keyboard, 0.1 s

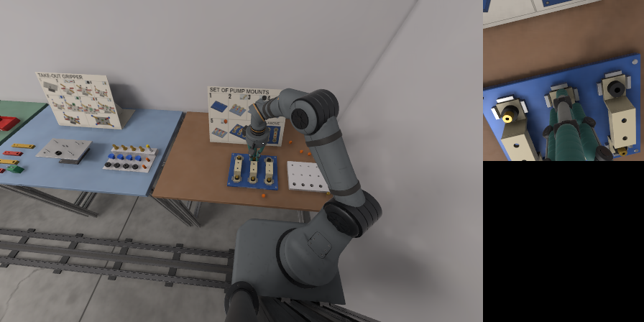R 68 691 488, 0 100 0, 91 0 42, 19. Base. Head 5 56. Camera 1584, 0 83 56, 100 0 0

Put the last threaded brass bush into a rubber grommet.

> r8
